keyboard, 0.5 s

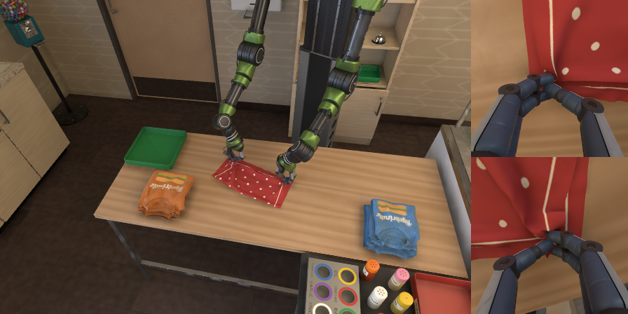R -69 1172 1080, -4 100 3, -85 -5 52, 0, tips 0 -3 141, 12 5 145, -12 6 145. L 169 1172 936, 4 100 -2, -86 5 52, 0, tips 0 0 139, 12 -2 144, -12 0 143. Base. Camera 1190, -4 73 68, 100 6 0

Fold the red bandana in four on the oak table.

R> a6 w3 z9 thumb 0 -31 17 index 0 28 12 middle 0 29 13 L> d2 f1 s1 thumb 0 24 15 index 0 -22 11 middle 0 -20 11
